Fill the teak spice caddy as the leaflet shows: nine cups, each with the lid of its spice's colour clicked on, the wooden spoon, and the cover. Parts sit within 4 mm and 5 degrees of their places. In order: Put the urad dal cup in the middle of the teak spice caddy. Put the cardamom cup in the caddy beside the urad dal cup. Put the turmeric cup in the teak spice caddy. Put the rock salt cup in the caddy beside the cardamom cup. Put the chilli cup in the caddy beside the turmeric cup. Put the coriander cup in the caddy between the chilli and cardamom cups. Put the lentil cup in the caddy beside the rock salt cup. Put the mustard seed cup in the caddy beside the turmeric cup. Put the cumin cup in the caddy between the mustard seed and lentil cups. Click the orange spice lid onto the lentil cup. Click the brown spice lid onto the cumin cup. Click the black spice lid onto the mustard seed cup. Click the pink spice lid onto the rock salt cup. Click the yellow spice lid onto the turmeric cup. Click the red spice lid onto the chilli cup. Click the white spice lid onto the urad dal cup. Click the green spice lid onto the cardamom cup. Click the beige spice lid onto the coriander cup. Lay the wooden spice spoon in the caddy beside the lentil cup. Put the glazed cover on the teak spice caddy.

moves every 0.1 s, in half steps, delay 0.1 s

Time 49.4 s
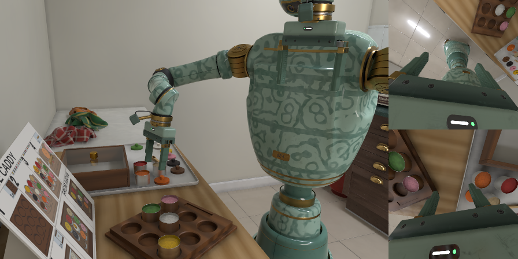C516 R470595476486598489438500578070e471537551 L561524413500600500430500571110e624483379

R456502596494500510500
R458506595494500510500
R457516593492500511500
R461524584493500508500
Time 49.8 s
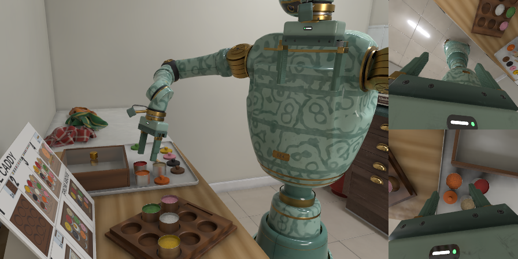C516 R461596496479597484438499578070e478530573 L561524413500600500430500571110e624483379

R467532570493500508500
R477536551
R487532534497502504500
R492522518
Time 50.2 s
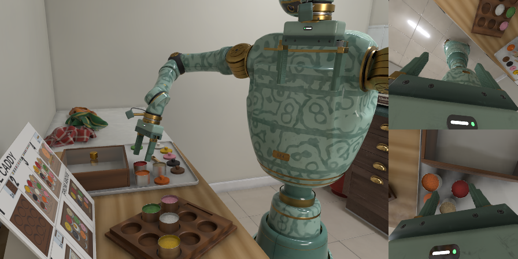C516 R454603509475595480438500578070e484523584 L561524413500600500430500571110e624483379

R497508506499500503500
R501502502
hold
hold
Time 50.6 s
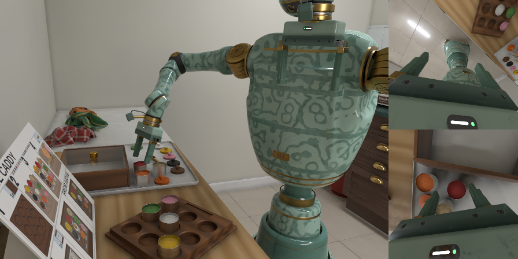C516 R454605511473594480438499578070e485523585 L561524413500600500430500571110e624483379

R497510504
R495524507499500498500
R496534509
R497534506
